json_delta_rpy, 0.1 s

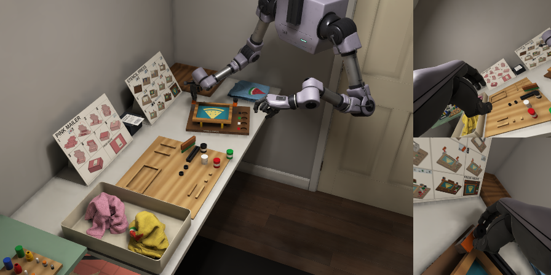R 290 -539 98, 0 1 -100, -43 -90 0, 36, tips 15 22 124, 23 72 125, 5 73 125, -11 40 66, -27 38 59. L 434 181 411, 34 -41 -84, -54 65 -54, 40, tips 15 -19 124, 23 -74 126, 5 -74 125, -11 -40 66, -27 -38 59. Base. Camera 1602 1328 1450, -49 -65 -59, -80 60 1

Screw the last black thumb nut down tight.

{"right": {"rotation": {"roll": -0.1, "pitch": 0.0, "yaw": 12.4}}}
